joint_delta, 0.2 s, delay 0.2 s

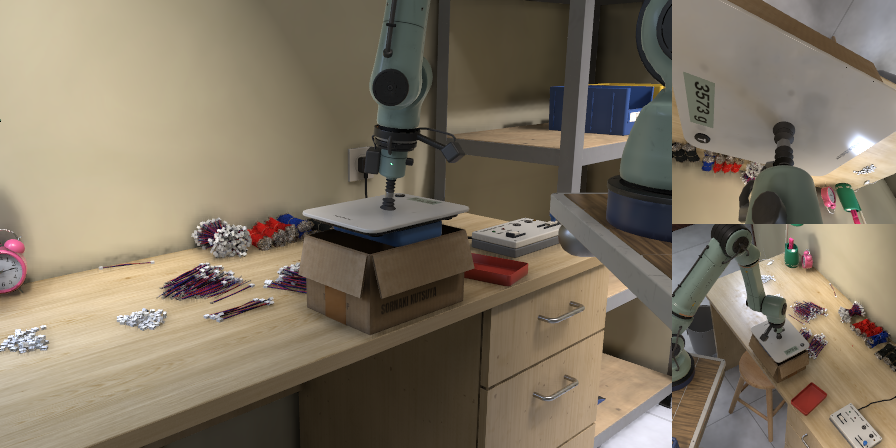R joints 42 39 2 131 -32 2 -1, 570 -401 161, 11 -9 -99, 15 99 -7, 40. Camera 562 593 382, 9 -97 -24, -100 -9 -1

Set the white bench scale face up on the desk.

R495508494497501493500500
